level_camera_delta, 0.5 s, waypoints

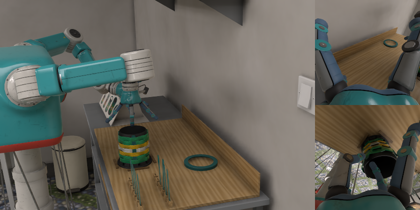R -120 519 1514, 0 100 -4, 9 -4 -100, 18, tips 0 -16 124, 94 0 111, 0 16 124, -93 0 111. L -81 480 1749, 89 14 -43, -22 -70 -68, 126, tips 0 94 109, 92 0 111, 0 -94 110, -95 0 109. Base. Camera 1492, -1 29 96, 100 4 0

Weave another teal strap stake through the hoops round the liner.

R503475451501526499501t500500499i503500497m500501500r497500497 L500500500t500499500i502500499m500500500r501500500 B500500500
